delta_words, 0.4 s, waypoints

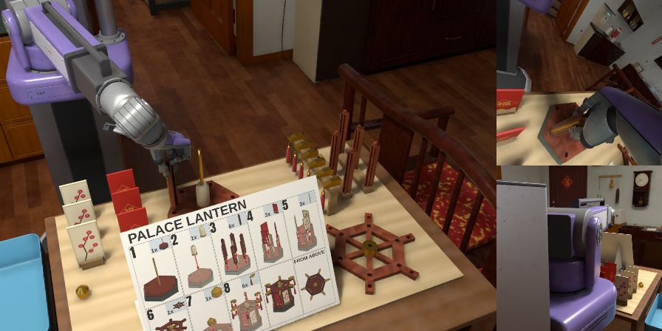R -195 805 962, 0 100 -8, 43 7 90, 9, tips 16 38 123, 22 67 122, 5 58 118, -8 31 78, -18 32 70. Base. Camera 1803, 0 64 77, 100 1 0

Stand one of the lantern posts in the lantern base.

R left 1 down 10 tipaway 0 close 9t501515494i499493499m499494498r500500499l501500500 B500500500
